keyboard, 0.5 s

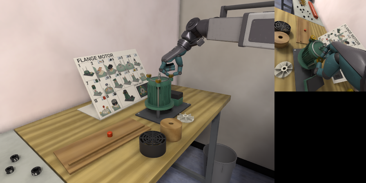R 142 204 768, 1 100 -1, -100 0 -10, 3, tips 17 31 104, 19 63 104, 6 34 82, -8 30 74, -17 31 65. Base. Camera 1194, -1 33 94, 100 4 0

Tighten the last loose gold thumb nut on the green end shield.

> d1 f1 s1 e37 x3 thumb 0 2 -3 index 0 -1 1 middle 1 -1 -6 ring 0 -2 -5 little -1 -1 -5
